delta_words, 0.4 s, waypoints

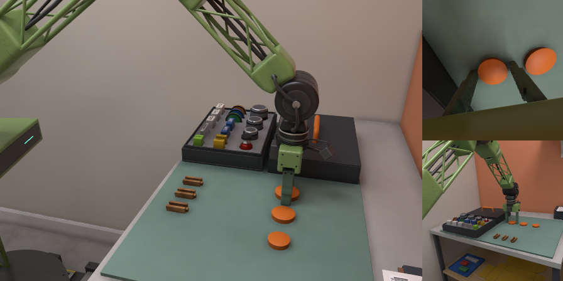R 174 497 728, 0 100 1, -27 0 -96, 67. Base. Camera 1332, 0 44 90, 100 1 0

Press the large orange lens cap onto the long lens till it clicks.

R right 0 close 40 B500500500
